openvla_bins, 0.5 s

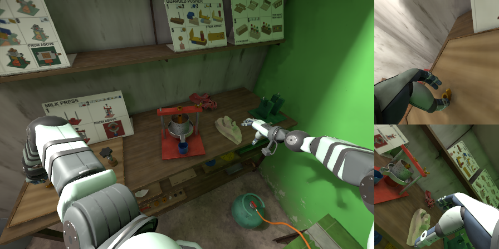R 282 41 621, -16 40 90, -34 -88 33, 81, tips 13 -10 103, 18 89 104, 3 90 105, -11 90 102. L -682 273 667, 0 69 73, 100 1 -2, 32, tips 12 -17 105, 20 -62 105, 5 -62 105, -8 -34 55. Base. Head 37 44. Camera 704, 0 -72 -69

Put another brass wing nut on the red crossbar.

128 128 128 128 128 128 255 128 128 128 128 128 128 128 128 128 128 128 128 129 137 130 118 129 129 100 128 128 128 128 128 128 128 128 128 128 128 128 128 128 128 128 128
